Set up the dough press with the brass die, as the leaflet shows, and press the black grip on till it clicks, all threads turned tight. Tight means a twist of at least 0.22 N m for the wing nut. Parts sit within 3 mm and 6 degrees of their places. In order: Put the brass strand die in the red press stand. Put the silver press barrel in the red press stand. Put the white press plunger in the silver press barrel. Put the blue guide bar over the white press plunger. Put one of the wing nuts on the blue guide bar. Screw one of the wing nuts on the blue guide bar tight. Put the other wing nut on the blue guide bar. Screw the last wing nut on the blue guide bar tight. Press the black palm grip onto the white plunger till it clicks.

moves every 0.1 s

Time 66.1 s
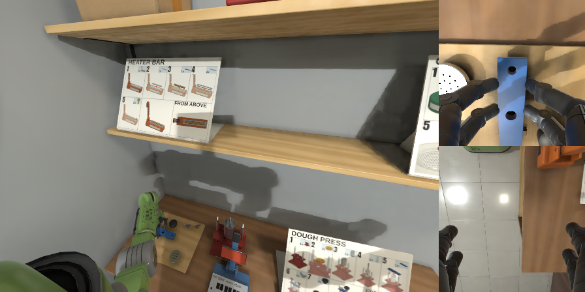C530 R650664224500600500529500596126t518426647i518574647m482574647r482426647e577625222 L411715372500600500532500595029t519522647i518477646m482477647r482522646e437635301

L500499499t500488496i500517494m500517494r500484494
L500496499t500487496i500518494m500518494r500483494
L500492499t500486495i500519493m500519493r500482493
L499488499t500485495i500521493m500521493r500480493
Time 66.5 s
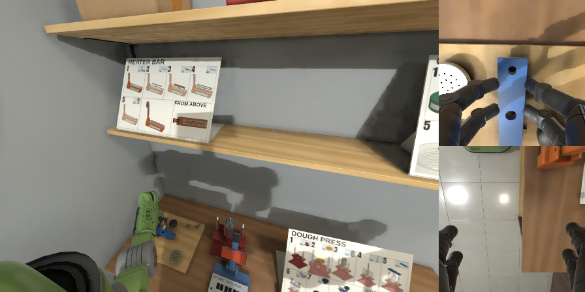C530 R650664223500600500529500596126t518426647i518574647m482574647r482426647e577625222 L411713372500600500532500595028t519522647i518477646m482477647r482522646e437635301

L500486499t500484494i500522492m500522492r500479492
L500485499i500523491m500523491r500478492
L500489499t500483493i500524490m500524490r500477490
Lt500482493i500526490m500526490r500475490
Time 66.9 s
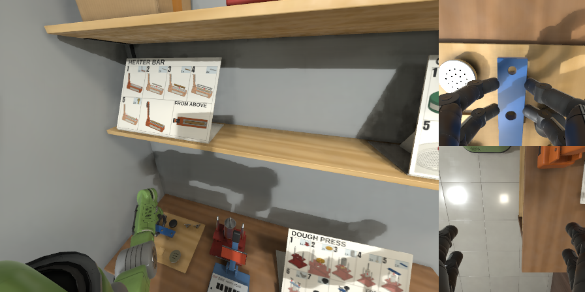C530 R650664224500600500529500596126t518426647i518574647m482574647r482426647e577625222 L411708372500600500532500595028t519522646i518477646m482477646r482522646e437634300

hold
Lt500481492i500528488m500527488r500474489
hold
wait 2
L501499499t500480492m500528488r500473488
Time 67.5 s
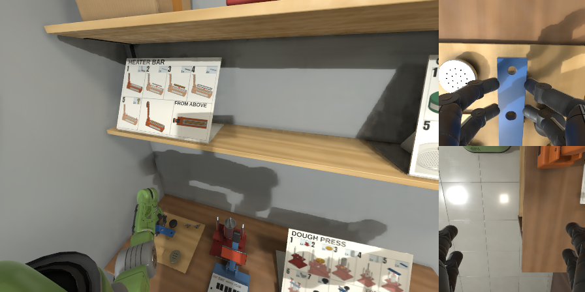C530 R650664224500600500529500596126t518426647i518574647m482574647r482426647e577625222 L411708372500600500532500595028t519521646i518478646m482478646r482522646e437634300

Li500529488
hold
hold
L504487498
L510476497
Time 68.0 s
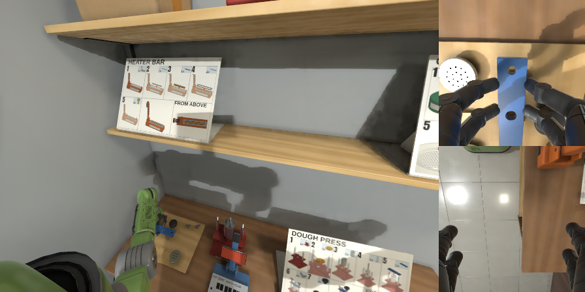C530 R650664223500600500529500596126t518426647i518574647m482574647r482426647e577625222 L412706372500600500531500595028t519521646i518477646m482478646r482522646e438634299

L520470495
L530469492
L537469490
L542469489
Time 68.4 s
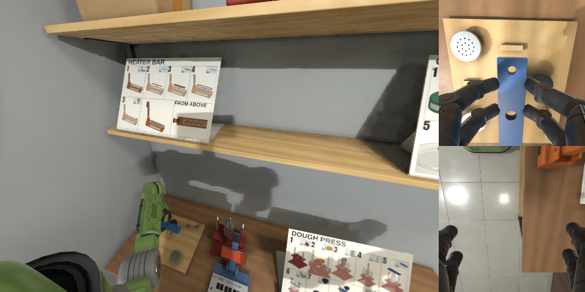C530 R650664224500600500529500596126t518426647i518574647m482574647r482426647e577625222 L424693369500600501532499595028t519521646i518478646m482478646r482522646e443633294

L544470489
L544470489
L543470488
L543470488
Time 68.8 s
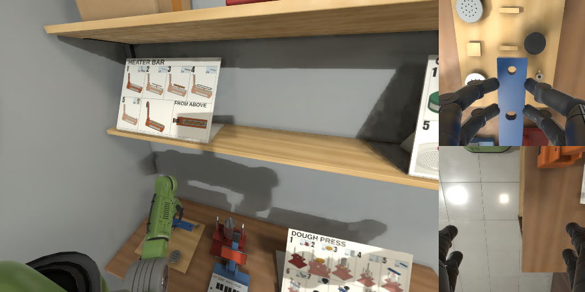C530 R650664224500600500529500596126t518426647i518574647m482574647r482426647e577625222 L442680365499600501532499595028t519521646i518478646m482478646r482522646e450631288

L544470489
L544470489
L544470489
L543470489
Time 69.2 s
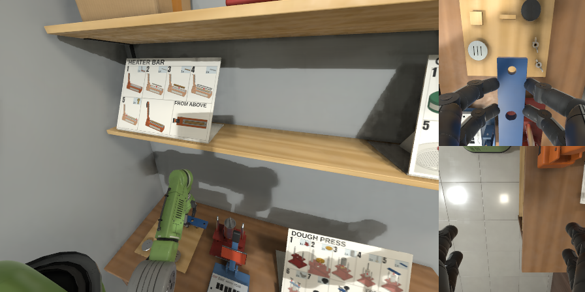C530 R650664224500600500529500596126t518426647i518574647m482574647r482426647e576625222 L461668360499600501532499595028t519521646i518478646m482478646r482522646e456626285

L543472489
L543475488
L545478488
L546483488
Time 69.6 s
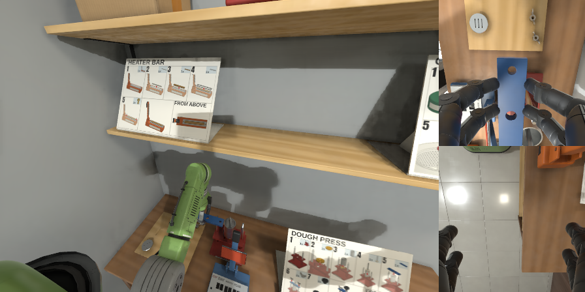C530 R650664224500600500529500596126t518426647i518574647m482574647r482426647e576625222 L480657355499600501532500595028t519521646i518478646m482478646r482522646e462620284

L543488489
L537493490
L529496492
L521498494
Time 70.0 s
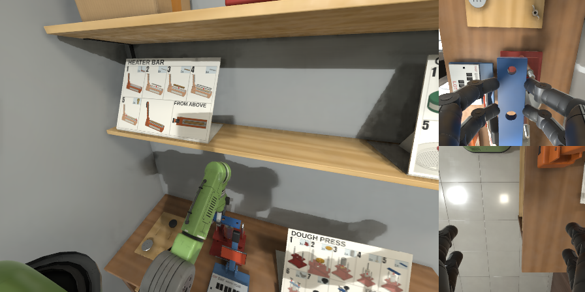C530 R650664224500600500529500596126t518426647i518574647m482574647r482426647e576625222 L496654351499600500532500595028t519521646i518478646m482478646r482522646e468617285

L510498496t500481492i500528488m500527489r500474489
L502499498
hold
hold
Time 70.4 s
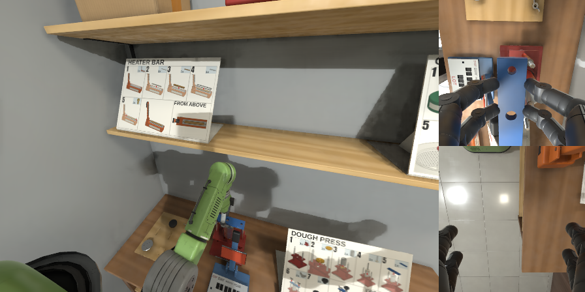C530 R650664224500600500529500596126t518426647i518574647m482574647r482426647e576625222 L500654350500600500532500595028t519521646i518477646m482478646r482522646e469617285

hold
Lt499480492i500529487m500528488r500473489
L498499500
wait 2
L498499499
L498499499500499500500
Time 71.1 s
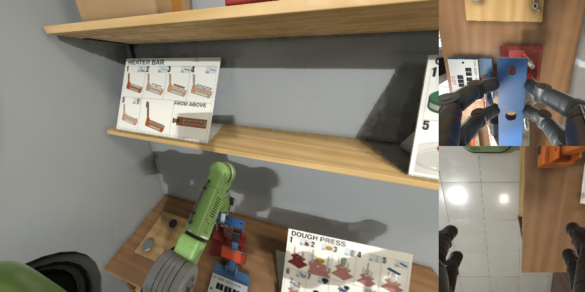C530 R650664224500600500529500596126t518426647i518574647m482574647r482426647e576625222 L500654351500600500531500595028t518521646i518478646m482478646r482522646e469617285

hold
L501500502
L504501508
L506502512
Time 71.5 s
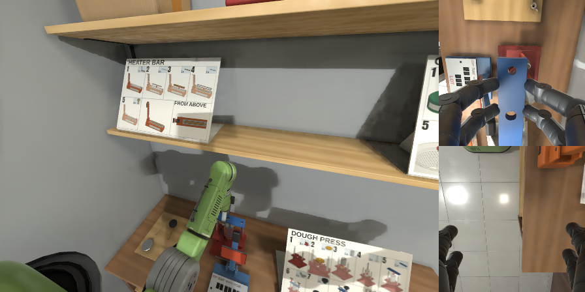C530 R650664224500600500529500596126t518426647i518574647m482574647r482426647e576625222 L501654353500600500531500595028t518521646i518478646m482478646r482522646e470618287

L506501511
L504501509
L503501507e503497506
L501501504e502496503
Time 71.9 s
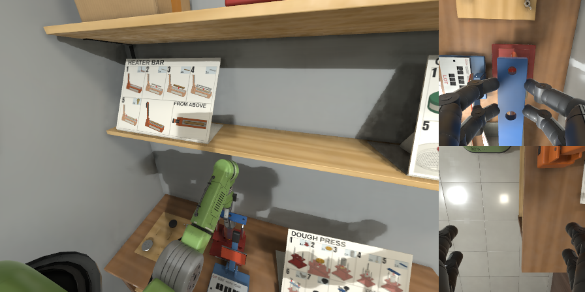C530 R649665223500600500529500596126t518426647i518574647m482574647r482426647e576626222 L504656357499600500531501595028t518521646i518478646m482478646r482522646e472618291

L500500502e501498502
L500501500e500500502
L499500500e500499501
L499501500e500500500
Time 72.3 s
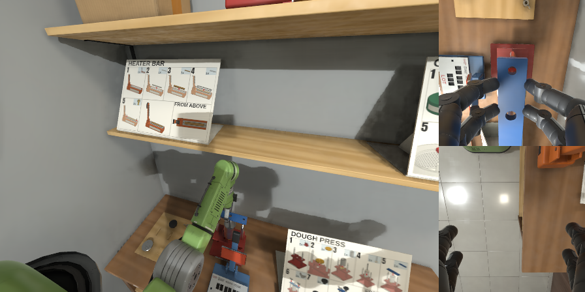C530 R650665224500600500529500596126t518426647i518574647m482574647r482426647e576626222 L504657358500600500531500595028t518521646i518478646m482478646r482522646e472617291

L499503499e499502500
L498506499e499503499
L498508499
L499509499
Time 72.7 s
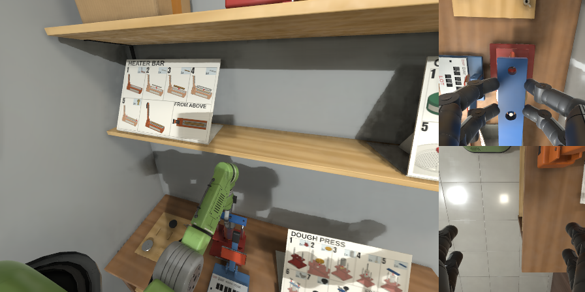C530 R650665224500600500529500596126t518426647i518574647m482574647r482426647e576626222 L504660357500600500531500595028t518521646i518478646m482478646r482522646e472618291

L499509499
L498508499
L498507499
L498505500
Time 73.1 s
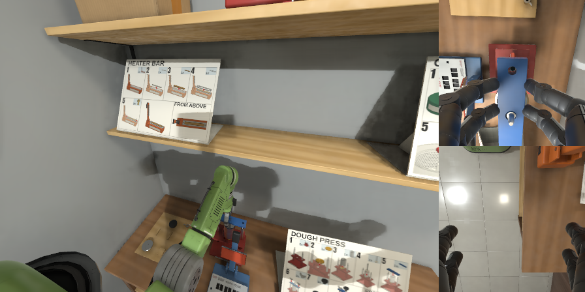C530 R650665224500600500529500596126t518426647i518574647m482574647r482426647e576626222 L504663357500600500531500595028t518521646i518478646m482478646r482522646e472621290

L499504500
L499503499
hold
hold
hold
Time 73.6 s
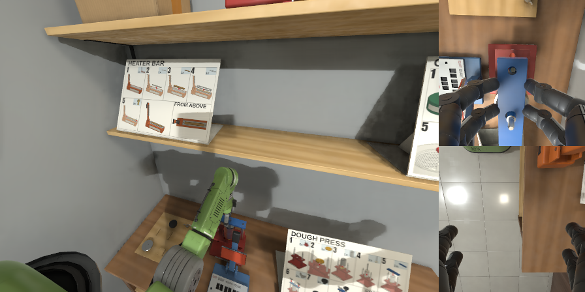C530 R650665224500600500529500596126t518426647i518574647m482574647r482426647e576626222 L504665357500600500531500595028t518521646i518478646m482478646r482522646e471622290

L498504500
L498509500
L499509499
L499505499
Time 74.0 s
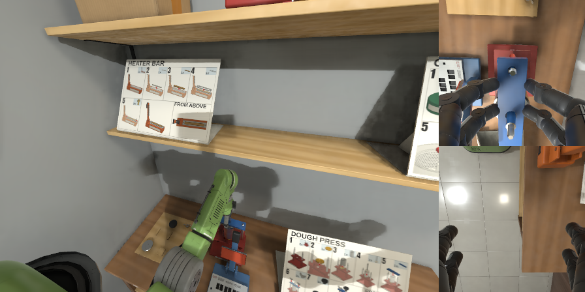C530 R650665224500600500529500596126t518426647i518574647m482574647r482426647e576626222 L504668358500600500531500595028t518521646i518478646m482478646r482522646e471624290

L499503499
L499502499
L499501499
hold
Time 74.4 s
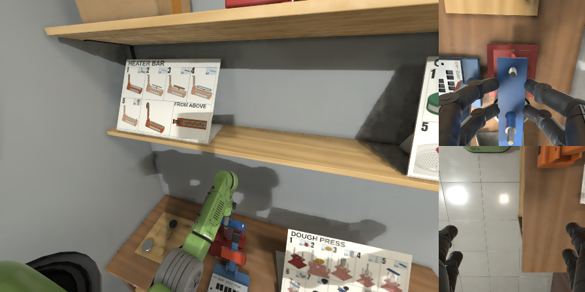C530 R650665224500600500529500596126t518426647i518574647m482574647r482426647e576626222 L504670358500600500531500595028t518521646i518478646m482478646r482522646e471625290

hold
Lt500485494i499522491m499521492r499480492
Lt500495498i500508498m500508498r500493498
Lt500501500i500499500m500499500r500501500
Lt500501500r500501500
Lt500501500i500498500m500498500r500501500
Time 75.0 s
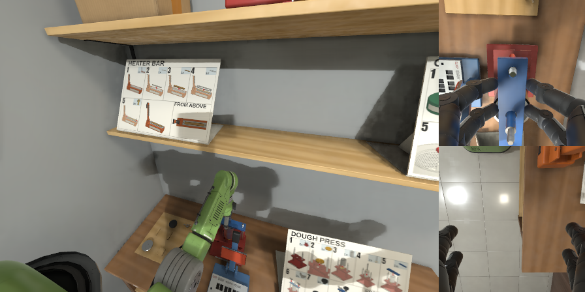C530 R650665224500600500529500596126t518426647i518574647m482574647r482426647e576626222 L504669358500600500531500595032t518524647i518476646m482476647r482524646e471625290

Lt500502500i500498500m500498500r500501500
Lt500505500i500495500m500495500r500505500
Lt500505500i500495500m500495500r500505500
Lt500504500
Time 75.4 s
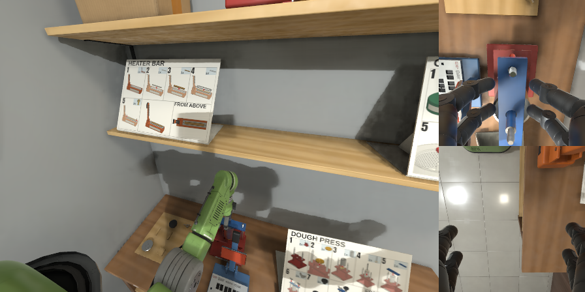C530 R650665224500600500529500596126t518426647i518574647m482574647r482426647e576626222 L504669358500600500531500595042t518529647i518471646m482471647r482528646e471625290

hold
Lr500501500
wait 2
L498495499t500499500i500501500m500501500
L498490500t500492498i500510498m500511497r500489498
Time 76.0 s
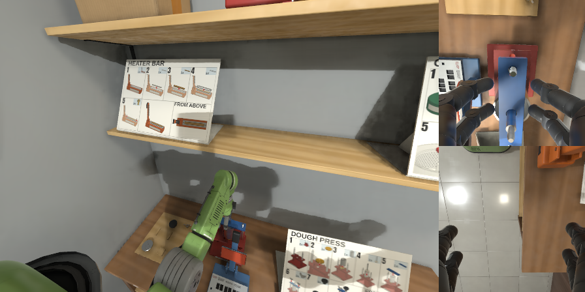C530 R650665224500600500529500596126t518426647i518574647m482574647r482426647e576626222 L504668358500600500531500595043t518529647i518470646m482471647r482529646e471625290

L494487501t500498500i500502500m500502500r500498500
L488488502t500495499i500506499m500507499r500493499
L479491504500499500500t500487497i500518495m500518495r500482495
L470494507500497500500t500498500i500504500m500504500r500496500
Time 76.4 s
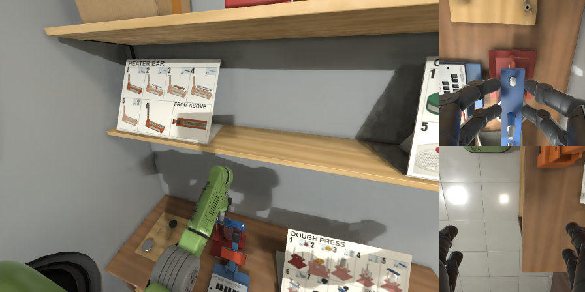C530 R649665224500600500529500596126t518426647i518574647m482574647r482426647e576626222 L499664359500600500530500595026t518522645i518479645m482480645r482520645e469622290

L461500511500493500500t500504502i500495502m500494502r500506502
L456507514500488500500
L457516515500486500500t500504501
L462524517500485500500
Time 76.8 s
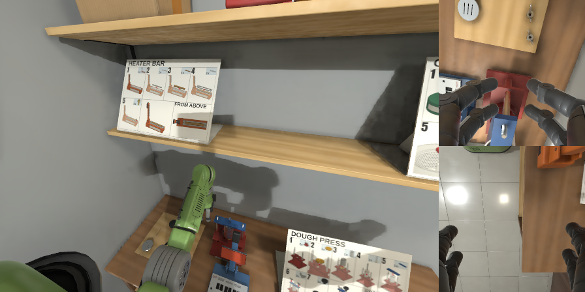C530 R650665224500600500529500596126t518426647i518574647m482574647r482426647e576626222 L480668366500600500512500599034t518525647i518475647m482475647r482525647e464624292

L469534517500485500500
L475541518500484501500
L480545518501484501500
L483546518501485500500
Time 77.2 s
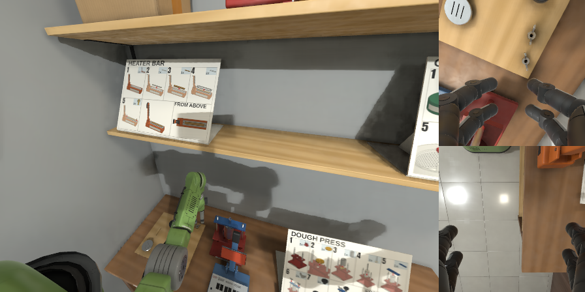C530 R650665224500600500529500596126t518426647i518574647m482574647r482426647e576626222 L470687374500600498489501599035t518526647i518475647m482474647r482526647e460631298

L485542515502486500500
L487535513502488500500
L490528510502492500500
L493521507
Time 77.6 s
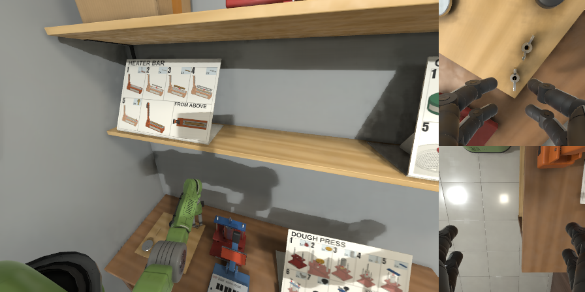C530 R650665223500600500529500596126t518426647i518574647m482574647r482426647e576626222 L465701379500600499474501597035t518526647i518475647m482474647r482526647e458636302

L496511503501499500500
hold
hold
L500500499
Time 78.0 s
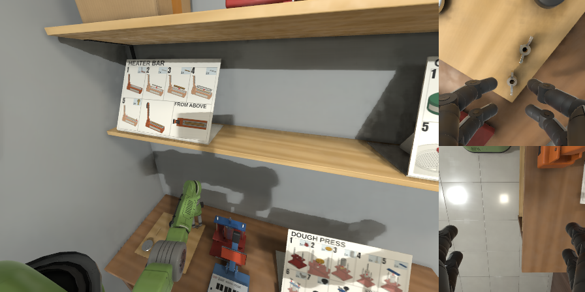C530 R650665223500600500529500596126t518426647i518574647m482574647r482426647e576626222 L464703380500600500474500597035t518526647i518475647m482474647r482526647e458636303

L500501500t500497500i500503500m500503500r500497500
L499510499t500495500i500505500m500505500r500495500
L499519499500501500500t500495500m500505500r500495500
L499523499t500495500i500505500m500505500r500495500
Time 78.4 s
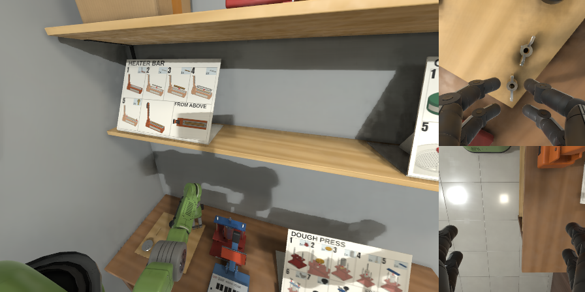C530 R650665224500600500529500596126t518426647i518574647m482574647r482426647e576626222 L464709380500600499475501597026t518521647i518479647m482479647r482521647e458637304

L500521499t500495500i500505500m500505500r500495500
L500516498501500500500t500495500i500505500m500505500r500495500
L499511499t500495500i500505500m500505500r500495500
L499506499t500495500i500505500m500505500r500495500
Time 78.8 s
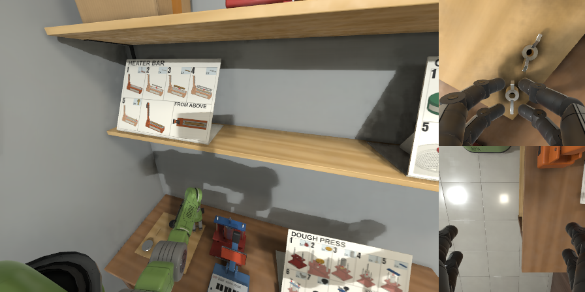C530 R650665223500600500529500596126t518426647i518574647m482574647r482426647e576626222 L464715380500600500475500597014t518514647i518484647m482484647r482515647e458639304

Lt500495500i500505500m500506500r500494500
Lt500495500i500505500m500506500r500494500
Lt500495500i500505500m500506500r500494500
Lt500495500i500505500m500506500r500494500
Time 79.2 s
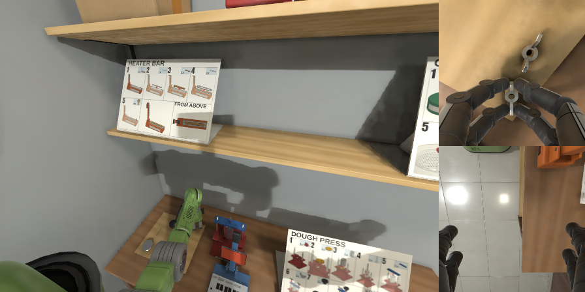C530 R650665223500600500529500596126t518426647i518574647m482574647r482426647e576626222 L464716380500600500475500597003t518509647i518489647m482490647r482510647e458639304

Lt500495500i500505500m500506500r500494500
Lt500498499i500504498m500505498r500495498
Lt500494496i500510495m500511494r500489494
Lt500490494i500516492m500517491r500484491
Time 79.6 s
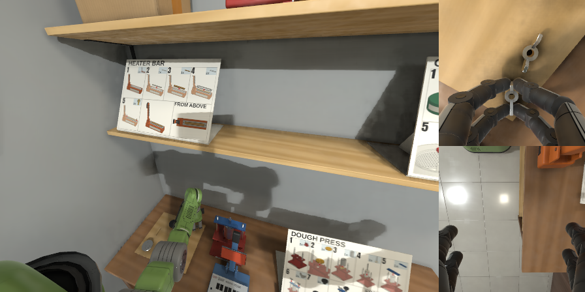C530 R650665224500600500529500596126t518426647i518574647m482574647r482426647e576626222 L464716380500600500475500597000t518507646i518492646m482492647r482508647e458639304

L499496500t500489494i500516492m500517491r500483491
L499493499
L499489499
L500487499
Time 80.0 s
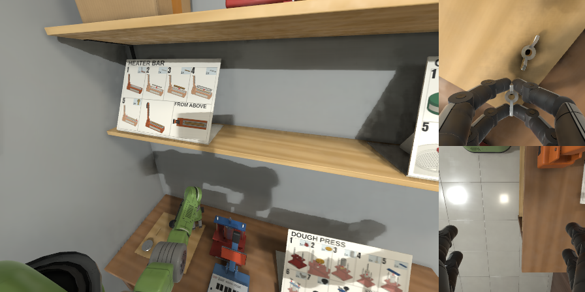C530 R650665223500600500529500596126t518426647i518574647m482574647r482426647e576626222 L464712380500600500475500597000t518507646i518492646m482493647r482507647e458639303

L500486499
L500487499
L499491500
hold
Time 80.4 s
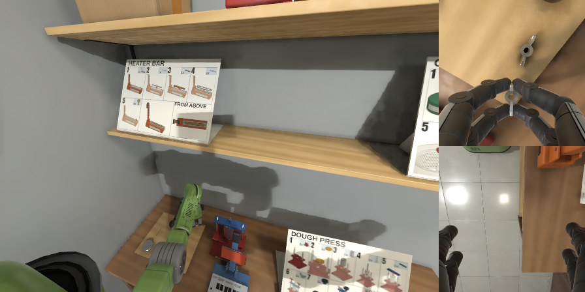C530 R650665224500600500529500596126t518426647i518574647m482574647r482426647e576626222 L464708380500600500475500597000t518507646i518492646m482493647r482507647e458638303

hold
hold
L503487500500491500500
L508475500500481500500
L517468500500473500500
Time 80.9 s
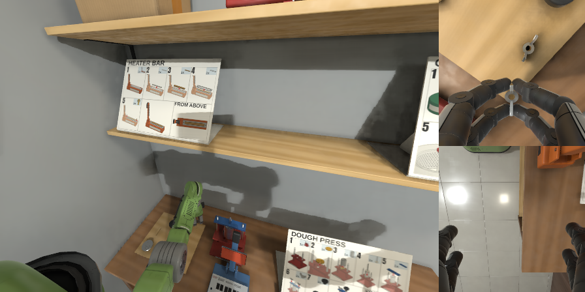C530 R650665223500600500529500596126t518426647i518574647m482574647r482426647e576626222 L466703380500600501462499592000t518507646i518492646m482493647r482507647e459637303

L527466499500468500500
L535463500500464500500
L539463500499461500500
L541463499499460500500
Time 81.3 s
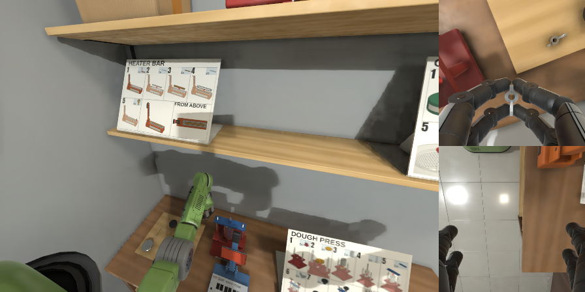C530 R650665224500600500529500596126t518426647i518574647m482574647r482426647e576626222 L480688380499600500420499560000t518507646i518492646m482493647r482507647e465633305

L541464498500460499500
L541464496500460499500
L541465492499460499500
L540467486499460500500
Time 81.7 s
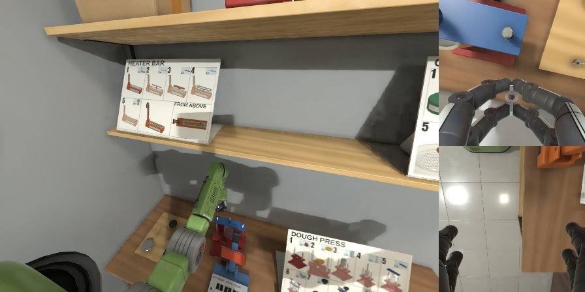C530 R650665223500600500529500596126t518426647i518574647m482574647r482426647e576626222 L496674379500600501401500512000t518507646i518492646m482493647r482507646e473628307

L538469479500460500500
L535471472500460499500
L531476466499462499500
L524482464499466500500
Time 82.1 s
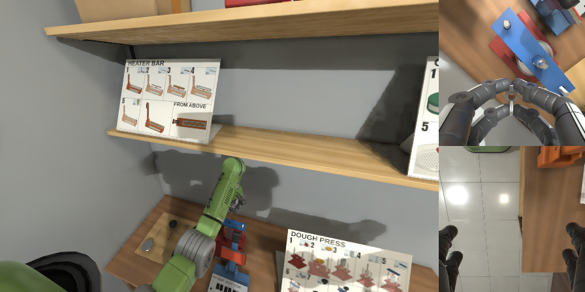C530 R649665223500600500529500596126t518426647i518574647m482574647r482426647e576626222 L514660367500600500415500447000t518507646i518492646m482493647r482507646e480625303

L517487466499470500500
L511491471499478500500
L507494478499487500500
L503498488499494500500
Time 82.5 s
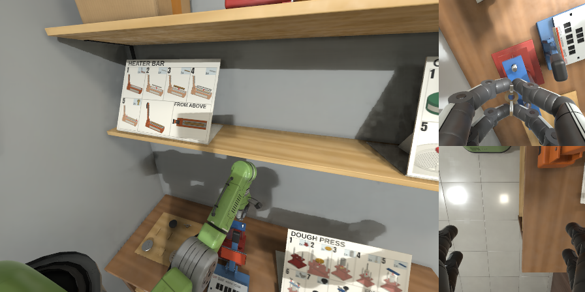C530 R649665224500600500529500596126t518426647i518574647m482574647r482426647e576626222 L520656356500600500436500423000t518507646i518492646m482493647r482507646e481621295

Le497487494
Le497487496
L498499500
hold
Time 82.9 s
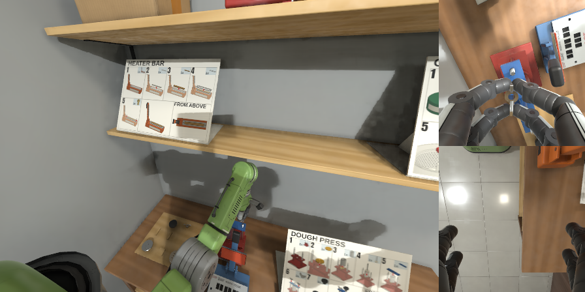C530 R649665224500600500529500596126t518426647i518574647m482574647r482426647e576626222 L521656354500600500439499421000t518507646i518492646m482493647r482507646e481621294

L499500498
L503503495
L507505493e502502497
L507506493e502501496
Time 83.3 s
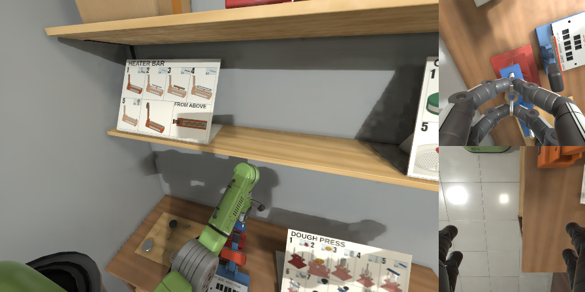C530 R649665224500600500529500596126t518426647i518574647m482574647r482426647e576626222 L523657353500600500439499421000t518507646i518492646m482493647r482507646e481622293

L506506493e501502497
L503506495e501503498
L501504497e500502499
L500503498e500501499
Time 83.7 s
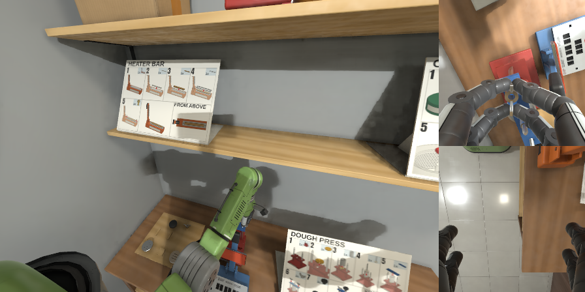C530 R649665224500600500529500596126t518426647i518574647m482574647r482426647e576626222 L524660351499600500439499421000t518507646i518492646m482493647r482507646e482623292

L499502499e499499499
Re500501500 L499503500e499499499
L498505499e499502500
L498507499e499503499
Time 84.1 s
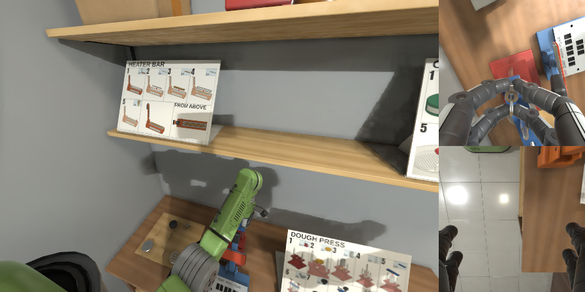C530 R649666224500600500529500596126t518426647i518574647m482574647r482426647e576627222 L525662351500600500439499421000t518507646i518492646m482493647r482507646e481623291

L499506499e499501499
Re500501500 L499505499e499500499
Re501502500 L499505499e499500499
hold
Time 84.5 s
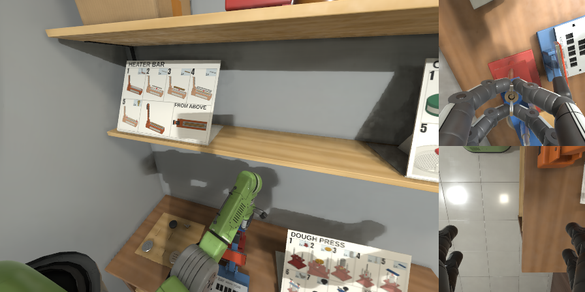C530 R649666224500600500529500596126t518426647i518574647m482574647r482426647e576627222 L525665351499600500439499421000t518507646i518492646m482493646r482507646e481624291

L499500499
hold
hold
L499500499500513500500t500486493i500521489m500522487r500478487
L499500499500527500500i500522488m500524486r500476486
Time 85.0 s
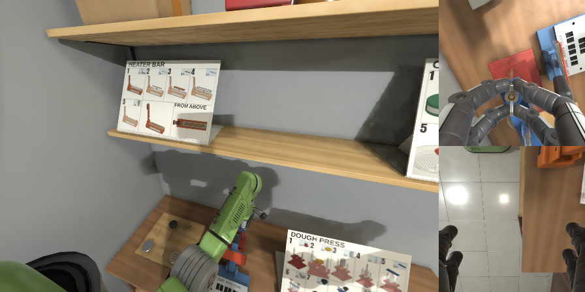C530 R650666224500600500529500596126t518426647i518574647m482574647r482426647e576627222 L525665351500600500437499422000t518507646i518492646m482493646r482507646e481623291

L499500499500540499500t500485493
L499500499500549499500
L498499499500553500500
L498499499500554500500
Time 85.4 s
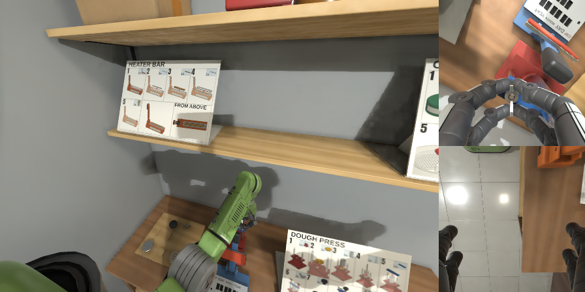C530 R650666224500600500529500596126t518426647i518574647m482574647r482426647e576627222 L525665351500600500401500485000t518506646i518492646m482493646r482507646e480620290

L499500499501555500500
L498500499501555500500
L498500499500555500500
L498500499500554500500
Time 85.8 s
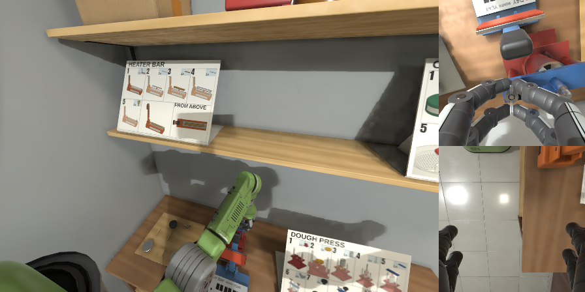C530 R649666224500600500529500596126t518426647i518574647m482574647r482426647e576627222 L524665351500600500422500562000t518506646i518492646m482493646r482507646e480617289

L498500499500554500500
L498500499500554500500
L498500499500555500500e500497500
L498500499500554500500
